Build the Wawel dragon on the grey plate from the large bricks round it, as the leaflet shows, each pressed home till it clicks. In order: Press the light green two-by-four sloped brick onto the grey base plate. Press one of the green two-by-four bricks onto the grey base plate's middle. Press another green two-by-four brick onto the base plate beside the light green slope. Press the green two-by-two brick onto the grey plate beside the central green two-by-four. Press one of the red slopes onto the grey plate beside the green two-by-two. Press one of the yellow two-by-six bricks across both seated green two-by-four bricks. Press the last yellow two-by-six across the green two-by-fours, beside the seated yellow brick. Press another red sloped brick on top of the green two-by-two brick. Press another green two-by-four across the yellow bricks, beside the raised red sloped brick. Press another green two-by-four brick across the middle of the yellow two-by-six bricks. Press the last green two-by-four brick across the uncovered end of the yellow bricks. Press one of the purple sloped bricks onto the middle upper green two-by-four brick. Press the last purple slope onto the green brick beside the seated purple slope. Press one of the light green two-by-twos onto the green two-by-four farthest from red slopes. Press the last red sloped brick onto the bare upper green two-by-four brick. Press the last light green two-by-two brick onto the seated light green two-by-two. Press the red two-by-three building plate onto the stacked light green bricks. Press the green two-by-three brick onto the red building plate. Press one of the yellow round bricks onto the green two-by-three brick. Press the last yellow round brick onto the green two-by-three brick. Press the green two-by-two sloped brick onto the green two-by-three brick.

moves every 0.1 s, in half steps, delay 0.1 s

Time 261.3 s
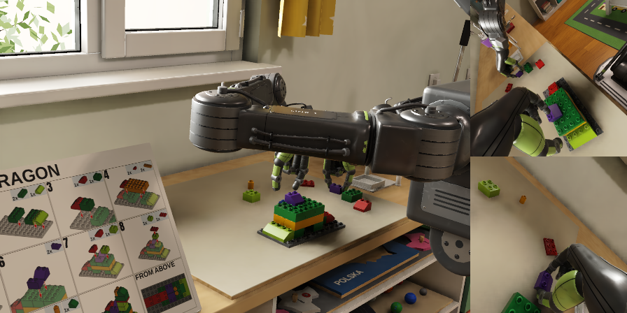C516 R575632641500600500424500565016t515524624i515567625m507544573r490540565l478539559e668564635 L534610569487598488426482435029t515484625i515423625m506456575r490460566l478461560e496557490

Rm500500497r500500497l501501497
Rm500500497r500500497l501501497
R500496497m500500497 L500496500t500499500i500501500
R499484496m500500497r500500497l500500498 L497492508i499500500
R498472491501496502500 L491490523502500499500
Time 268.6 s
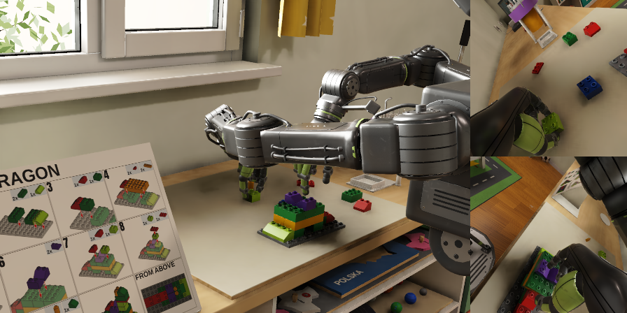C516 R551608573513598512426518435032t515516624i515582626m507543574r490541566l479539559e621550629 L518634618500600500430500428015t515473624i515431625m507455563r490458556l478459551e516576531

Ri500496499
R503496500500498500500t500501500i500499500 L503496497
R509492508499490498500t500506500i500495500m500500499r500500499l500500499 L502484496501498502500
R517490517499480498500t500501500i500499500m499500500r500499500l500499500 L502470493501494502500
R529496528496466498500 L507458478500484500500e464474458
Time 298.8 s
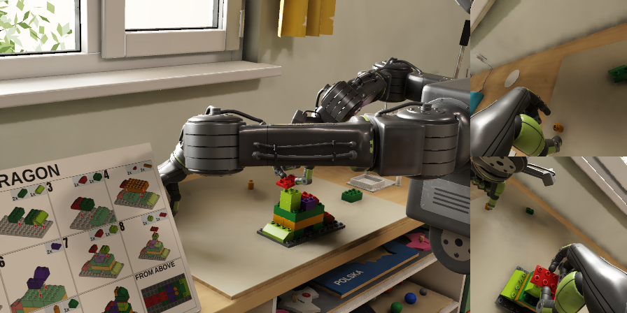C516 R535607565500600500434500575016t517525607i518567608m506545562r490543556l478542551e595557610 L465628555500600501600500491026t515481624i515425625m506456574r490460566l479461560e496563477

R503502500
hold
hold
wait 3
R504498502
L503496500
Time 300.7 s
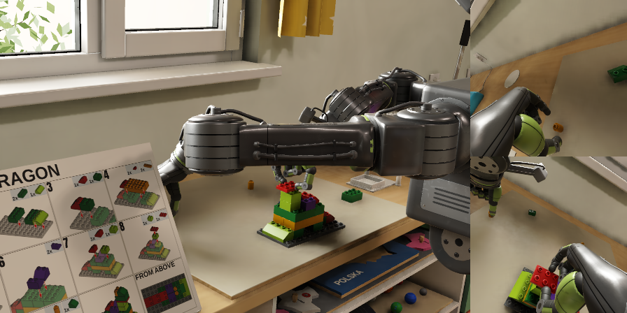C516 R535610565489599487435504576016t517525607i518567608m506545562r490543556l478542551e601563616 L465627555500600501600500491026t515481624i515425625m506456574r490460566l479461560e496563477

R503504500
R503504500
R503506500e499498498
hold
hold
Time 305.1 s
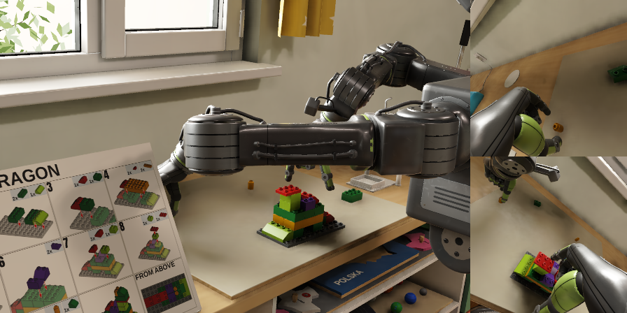C516 R543602557508599491434512574069t515490624i515604624m506543574r490540566l479539559e595547609 L465627555500600501600500491026t515481624i515425625m506456574r490460566l479461560e496563477

hold
R509494513t500505501i500494501
R518490527t500513501i500488501
R530496548501500502500t500513501i500488500
R540506565504498502500t500512501i500492499e554500551
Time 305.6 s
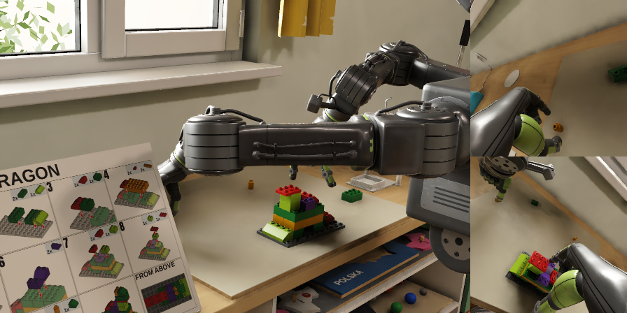C516 R545601561508599491434512574059t514495624i515594626m506543574r490540566l479539559e597546611 L465627555500600501600500491026t515481624i515425625m506456574r490460566l479461560e496563477

R549516585504498502500i500491499e575504562
R555520598504498505500t500504498i500487500e594508567
R559524602t500508499
R560526601503498503500t500510499i500494500
R559528600505498503500t500502500i500497500
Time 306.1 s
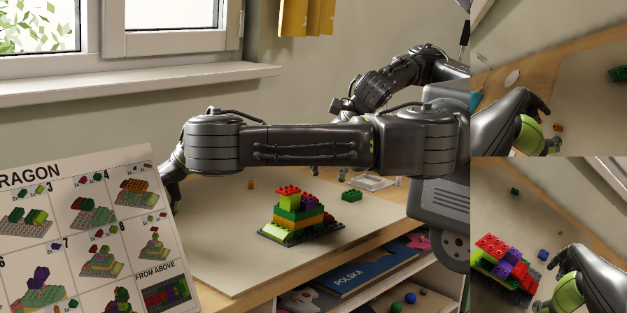C516 R560607588505600494433507574035t515510624i515578625m506543574r490540566l479539559e625550630 L465627555500600501600500491026t515481624i515425625m506456574r490460566l479461560e496563477

R558530598505498503500t501510500i501487499m500500498r500500499l500501499e617520534
R556532599t500504500i500499500m499500500r500500501l501500500e623518526
R558534598503500503500e624520515
R556538596505500503500m500500501l500500501e615524504
R553536589505498503500i500503500e605520497
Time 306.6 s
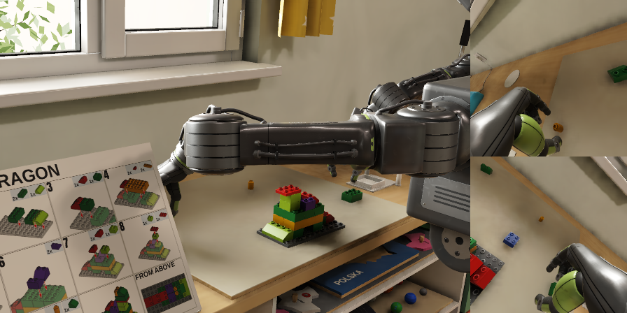C516 R574615612502600497432503573028t515516624i515575625m506543574r490540566l479539560e651554636 L465628555500600500600500491026t515481624i515425625m506456574r490460566l479461560e496563477

R543534574
R534532558503500503500t500501500
R524530537
R514522520
R505510506
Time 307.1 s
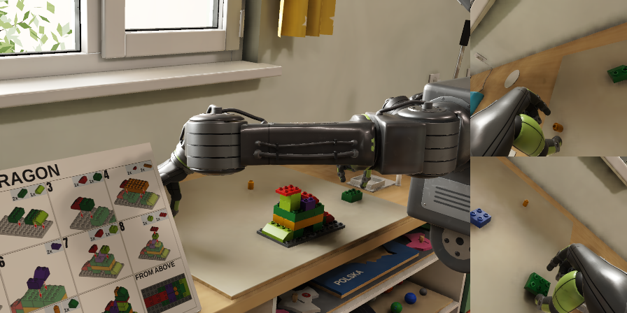C516 R583624628500600500431501572029t515517624i515577625m506543574r490540567l479539560e671559634 L465627555500600500600500491026t515481624i515425625m506456574r490460566l479461560e496563477

R501502502
hold
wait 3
R500498497
R497498497
hold
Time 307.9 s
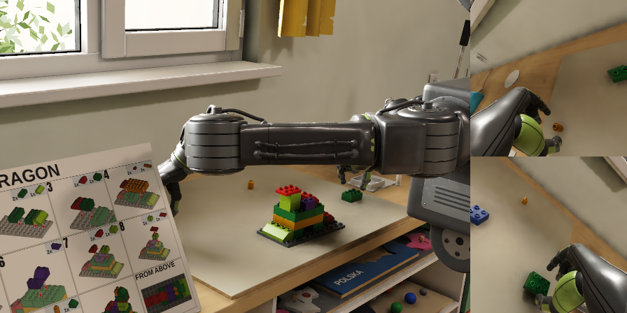C516 R583625629500600500431500572028t515517624i515577625m506543574r490540567l479539560e672560634 L465627555500600500600500491026t515481624i515425625m506456574r490460566l479461560e496563477

hold
hold
R504514499t500505500i500496500
R506528498501500502500
R506530498i500496500
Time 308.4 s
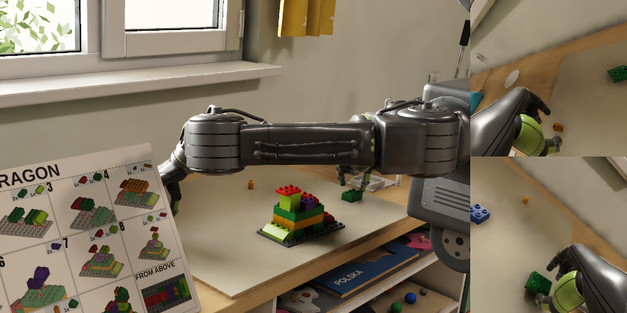C516 R583628628500600500431500572025t515519624i515575625m506543574r490540567l479539560e671561634 L465627555500600500600500491026t515481624i515425625m506456574r490460566l479461560e496563477

R503522497t500503500i500496500
R502512499t500503500i500496500
R500504500t500503500i500496500
Rt500503500i500496500
Rt500503500i500496500
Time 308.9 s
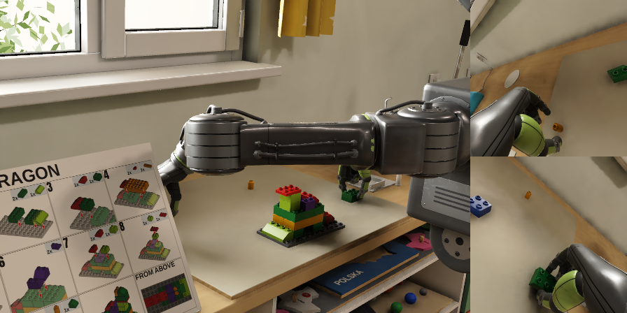C516 R583632629500600500431500573018t515524624i515570625m506543574r490540567l479539560e671563634 L465627555500600500600500491026t515481624i515425625m506456574r490460566l479461560e496563477

Rt500504500i500496500
Rt500503499i500497499r500500499l500500499
Rt501507498i501493498m500500497r500500497l500500497
Rt501511497i501489497l501500497
R502496499m500500497r500500497
R500486497t501511498m500500497r500500497l501501497
R498472494i502489498m500500497
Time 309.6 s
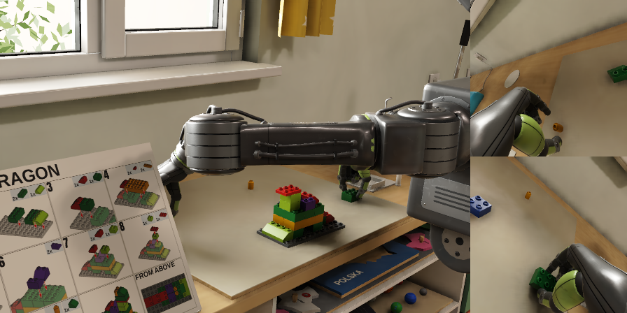C516 R583632628500600500431500572015t515526624i515568625m506543571r491540563l479539557e671563634 L465627555500600500600500491026t515481624i515425625m506456574r490460566l479461560e496563477

R487460479m500500497r500500497e477480504
R473452462m500500497r499500497l500500498
R456448443
R445446426500502500500i501489497m500500497r500501497l500500498
R437446414e386472503
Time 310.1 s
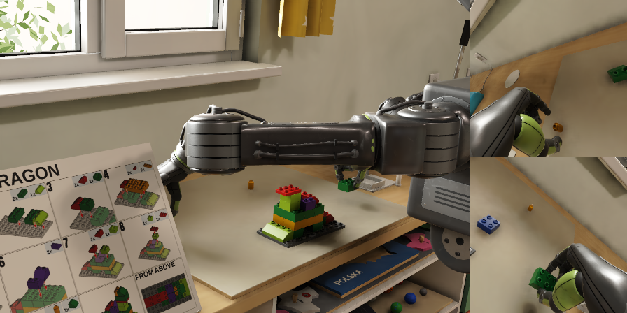C516 R577622621499600500431499573015t515526624i516568625m506543567r490540559l479540554e664559635 L465627555500600500600500491026t515481624i515425625m506456574r490460566l479461560e496563477

R433448410
R432450408500502500500m500501498r499501499l500501499
R433454407
R432458405e374476458
R430460407m500501499r500501499l500501499e381474447
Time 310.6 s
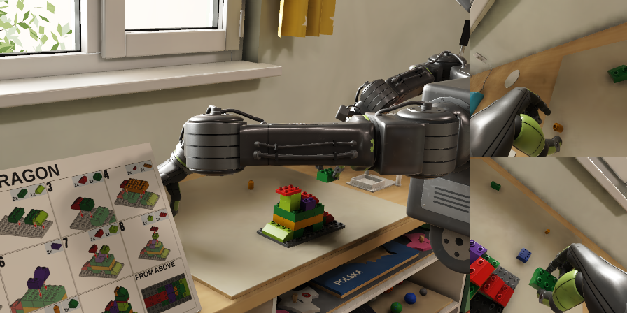C516 R559609597500600500433499574015t515526624i516567625m506544563r490542557l478541552e631553633 L465627555500600500600500491026t515481624i515425625m506456574r490460566l479461560e496563477

R430460407500502500500e387476439
R433464407e399480434
R441468416e414480431
R447476427
R460486445
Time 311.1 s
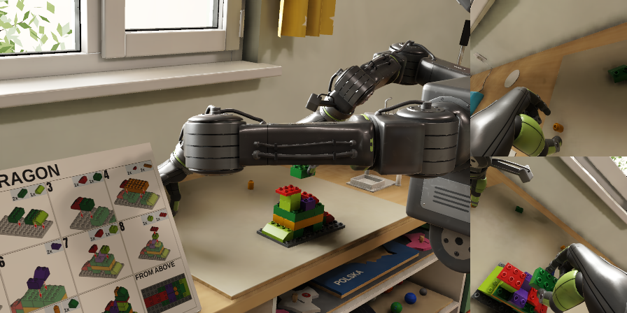C516 R541599573500600501433500575016t515526624i516567625m506545563r490542556l478542551e603546617 L465628555500600500600500491026t515481624i515425625m506456574r490460566l479461560e496563477

R472494461
R486506480
R498514494
R503514500
R503508500
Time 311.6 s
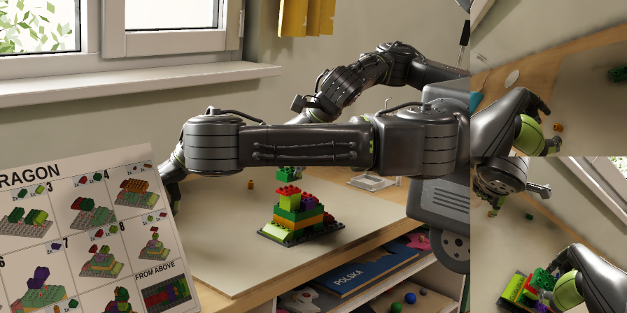C516 R534599564500600500433500574016t515526624i516567625m506545563r490542556l478542551e594547608 L465627555500600501600500491026t515481624i515425625m506456574r490460566l479461560e496563477

hold
hold
hold
R503498500500502500500
hold
R504498502 L502506499t500496500i500504500
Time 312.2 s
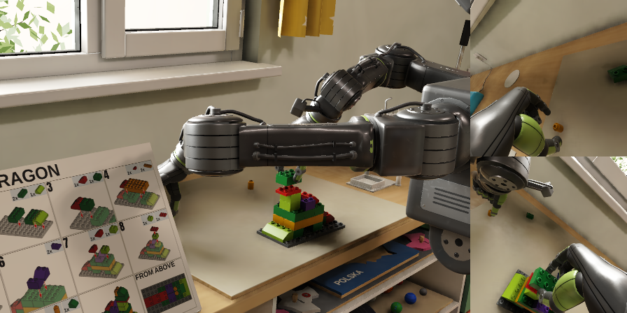C516 R534601564500600500434500575016t515526624i516567625m506545563r490542556l478542551e594548608 L465627555500600501600500491026t515481624i515425625m506456574r490460566l479461560e496563477

R505502503501502502500 L500518497
R505506503 L502526496t500496500i500505500
R504510502 L502524499t500497500i500504500
R503510500 L502516499t500497500i500504500
R503508500 L503506500t500497500i500505500
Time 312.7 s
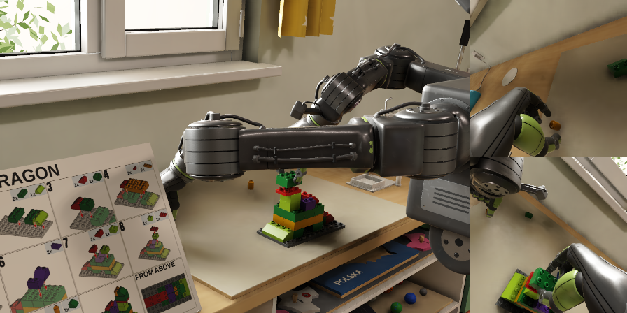C516 R534602564500600501435499576016t515526624i516567625m506545563r490542556l478542551e594548609 L465633554500600500600500491019t515477624i515430625m506457574r490460566l479461560e496565477

R504504499 Lt500497500i500505500
R504504499 Lt500497500i500505500
R503504500 Lt499497500i500505500
R503506500 Lt499502500i500505500
Li501505500
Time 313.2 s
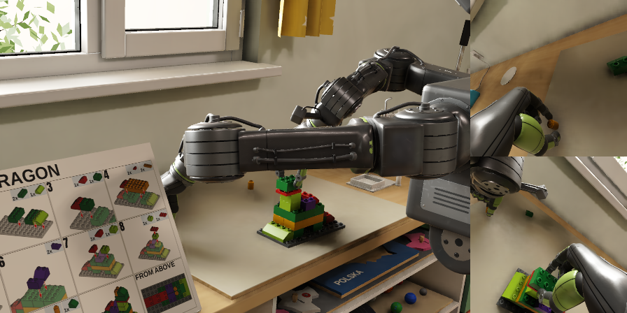C516 R534604564499600501435499576016t515526624i516567625m506545563r490542556l478542551e594550609 L465634554500600501600500491011t515473624i515436625m506457574r490460566l479461560e496566477

Lt500503500i500505500
R503502500 Li500505500
Li500505500
Li501505500
Li501506500
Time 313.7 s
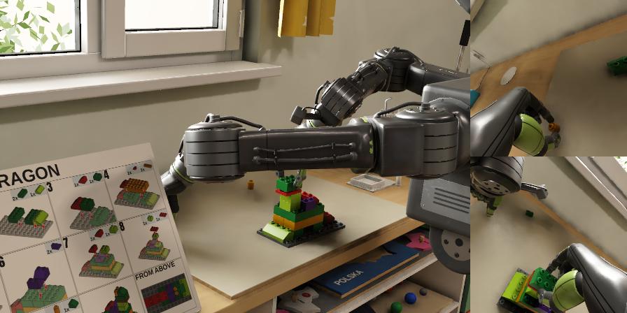C516 R534604564499600501435499576016t515526624i516567625m506545563r490542556l478542551e594550609 L465634554500600501600500491010t515476624i516444626m506456574r490460566l479461560e496566477

Lt501496500i501504499l500500499
Lt501490499i501508497m500500498r500500498l500500498
Lt501485497i502511495m500500497r500500497l501500497
Lt501487497m500500497
Lt501487497i502513495m500500497r500500497l501499497
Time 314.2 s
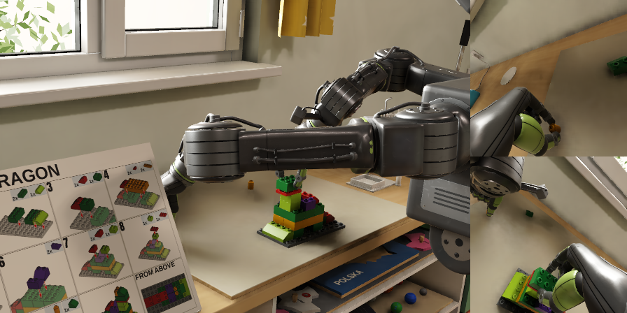C516 R534604564499600501435499576016t515526624i516567625m506545563r490542556l478542551e594550609 L465634554500600501600500491006t515474624i517448625m506456573r490460564l479461558e496566477

Lm500500497r500500497
Rt501506499i501494499 Lm500500497l500500498
R503500500t500501500i500499500 Lt501487497m500500497r500500497l500500498
R503494500t500498500i500502500
R503484500t500496500i500504500 Lm500500497r500499497l500499498
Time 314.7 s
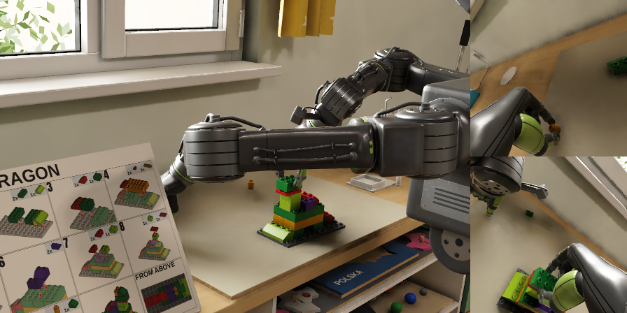C516 R534604564499600501435499576016t515525624i516568625m506545563r490542556l478542551e594550609 L465634554500600501600500491006t515473624i517448625m506456568r490460561l479460555e496566477

R503472500497500500500t500492500i500508500m500499502r500499502l500499501
R504464499493500495500i500508500m500498506r500499504l501498503 Li502512495m500500497r500499498l500499498
R512466490488500489500m500498507l501498506e504484502
R526474472480500483500i499502500m500499507r500499506l500499504e502486499
R528486468480500483500m500500506r500499505e502484499 Lm500499499r499499499l500499499
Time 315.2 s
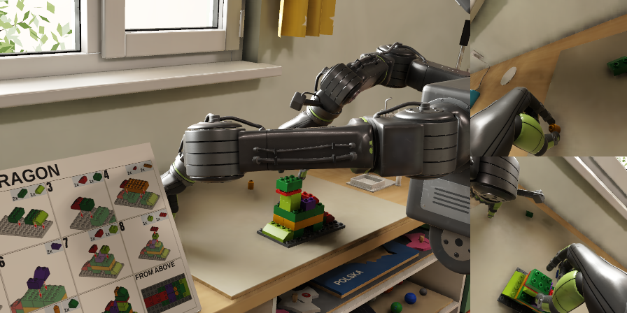C516 R536598563504600496435505575028t515517624i516577625m506543568r490541559l479540554e595547609 L465634554500600501600500491006t515473624i517448625m506456564r490459557l478459552e496566477

R518502482r500499505l500500502e500488497
R506510495r500500502e500490497
R503512500r500500502
R503512500l501500502
R503520500m500500501
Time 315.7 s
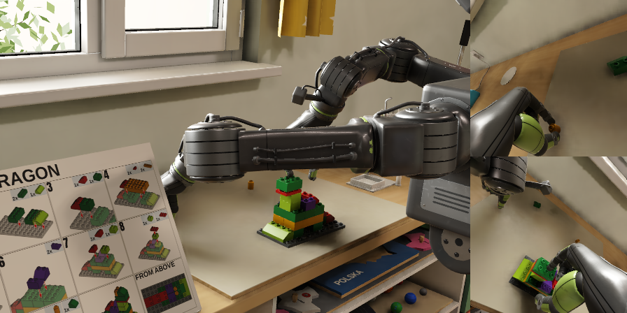C516 R539598559511599487435517574029t515516624i515577625m506543574r490540565l478540558e595544609 L465634554500600501600500491007t514473624i517448625m506455563r490458556l478458551e496566477

R503526500
R504534499l500499501
R504536499i500504501
R507534496i501506501
R509524495i501509502
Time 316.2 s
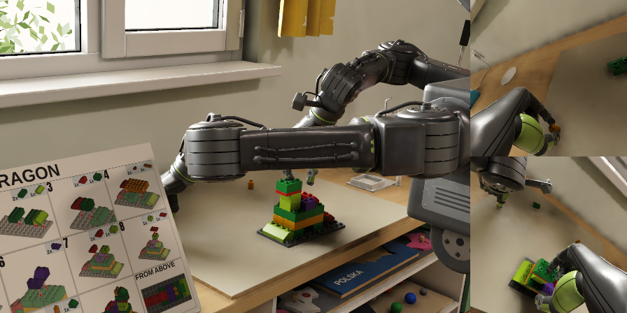C516 R538601559508599489435514575026t515516624i515571624m506543574r490540566l479539560e595546609 L465633554500600501600500491007t515473624i517448625m506455563r490458556l478458551e496566477

R510508494i501510502
R509490495i500510502
R507478496i500509502
R504472499
Ri500500501
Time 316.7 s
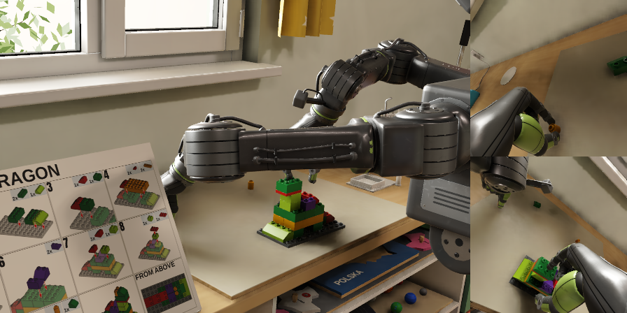C516 R539599558511599488435516575031t515516624i515581626m506543574r490540566l479539560e595545609 L465634554500600500600500491007t514473624i517448625m506455563r490458556l478458551e496566477

R503492500i500495499
hold
Ri500496499
hold
Lt502486497i502511496r500499499
R506498500
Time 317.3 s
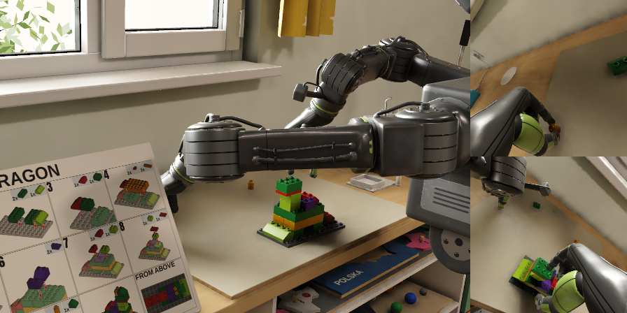C516 R540597558511599487435517575029t515516624i515577625m506543575r490540566l479539560e595544609 L465634554500600501600500491007t514473624i517448625m506455563r490458556l478458551e496566477

hold
hold
hold
R499496514500498500500t500502500i500498500
R493494532501496502500t501508499i501491499m500500498r500500498l500501498
